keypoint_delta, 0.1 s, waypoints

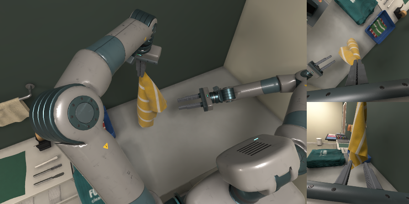R 120 829 617, -97 23 -4, -4 0 100, 40. L -71 536 564, -11 96 24, -95 -17 24, 2. Base. Camera 1119, -3 79 61, 100 4 0

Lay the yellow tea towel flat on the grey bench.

R496510528502495490497495490 L499500499505500500496498502 B500500500
